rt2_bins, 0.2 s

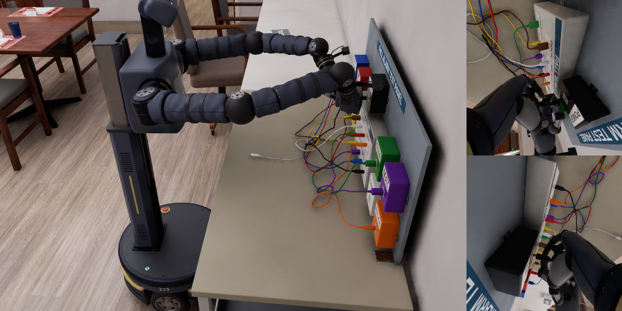R 758 -118 273, 46 86 -23, -9 -21 -97, 1, tips 16 34 106, 20 56 108, 6 45 63, -10 42 56, -22 41 51. L 729 -104 279, 46 -89 3, 0 4 100, 10, tips 18 -29 106, 18 -64 108, 6 -43 74, -10 -40 66, -21 -39 60. Base. Camera 457 -1423 941, -9 82 -57, 100 8 -4

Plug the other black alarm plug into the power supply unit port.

0 128 128 128 128 128 128 255 128 128 128 128 128 128 128 128 128 128 128 128 128 128 128 128 128 128 128 128 128 230 128 128 128 128 128 128 128 128 128 128 128 128 128 128 128 128 128 128
